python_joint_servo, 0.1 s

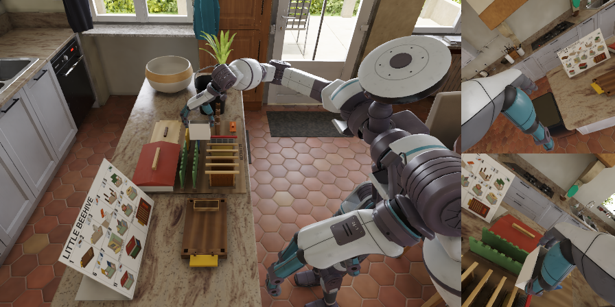R joints 87 67 -56 115 60 -84 50, 689 -356 1184, 0 0 -100, 99 -13 0, 91, tips 21 0 153, 30 111 154, 6 112 154. L joints 118 80 -50 101 88 -105 20, 526 543 1492, 0 0 -100, -100 0 0, 119, tips 21 14 152, 30 -130 154, 6 -130 154. Torso joints 520. Base. Camera 712 767 1986, -12 -74 -66, -99 14 2
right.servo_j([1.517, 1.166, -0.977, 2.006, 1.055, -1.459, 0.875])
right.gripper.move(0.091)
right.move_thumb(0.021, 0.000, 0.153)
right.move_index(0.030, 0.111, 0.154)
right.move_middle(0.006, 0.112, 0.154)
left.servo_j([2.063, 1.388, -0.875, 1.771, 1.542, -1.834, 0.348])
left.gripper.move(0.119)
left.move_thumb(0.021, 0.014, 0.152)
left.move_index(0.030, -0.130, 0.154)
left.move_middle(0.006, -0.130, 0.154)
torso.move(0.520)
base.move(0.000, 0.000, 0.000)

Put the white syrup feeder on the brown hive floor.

right.servo_j([1.539, 1.071, -0.996, 2.039, 1.012, -1.538, 0.964])
right.gripper.move(0.076)
right.move_thumb(0.021, 0.014, 0.154)
right.move_index(0.030, 0.101, 0.155)
right.move_middle(0.006, 0.108, 0.154)
left.servo_j([2.061, 1.390, -0.876, 1.772, 1.543, -1.832, 0.349])
